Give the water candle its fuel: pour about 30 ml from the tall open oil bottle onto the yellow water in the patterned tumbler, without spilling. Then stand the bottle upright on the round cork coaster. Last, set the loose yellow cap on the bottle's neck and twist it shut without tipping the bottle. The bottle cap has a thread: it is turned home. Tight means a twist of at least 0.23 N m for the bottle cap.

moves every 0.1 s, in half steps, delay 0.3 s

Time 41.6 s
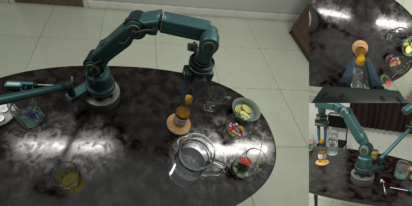C555 R541644352501600500600499506029

R500528500501576503500
R500528500501574503500
R500528500501568503500
R500526500501560503500
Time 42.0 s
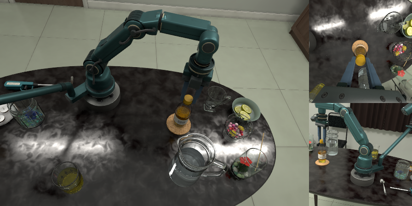C555 R541644352501600500594499467029

R499526502501544503500
R499526502502532501500
hold
hold
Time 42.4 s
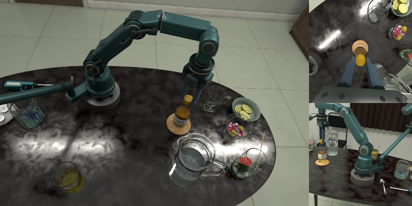C555 R541644352501600500574499433029

R499526502501504503500
hold
hold
R499526502501512503500
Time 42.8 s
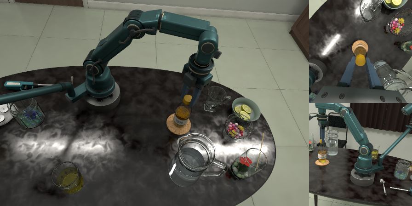C555 R541644352502600500564499424029

R499526502501522503500
R499526502501540503500
R501528503501552503500
R502528501501554503500
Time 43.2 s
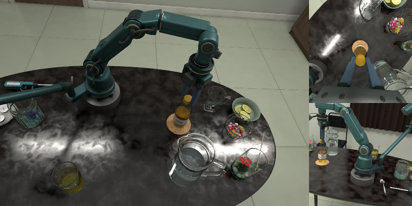C555 R541644352501600499563499422029

R500528500501548503500
R500526500501536503500
R500526500501526503500
R499526502501516503500
